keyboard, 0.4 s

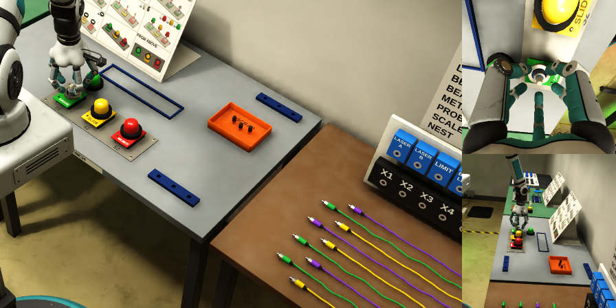R -290 1153 1317, 0 100 0, -98 0 -19, 49, tips 0 -33 147, 30 -10 147, 19 26 146, -19 26 147, -30 -10 146. Base. Camera 1214, 10 72 69, 99 -13 0

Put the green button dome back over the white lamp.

> d3 r21 w6 q4 z9 index 1 -1 0 ring -1 0 0 little -1 -1 0
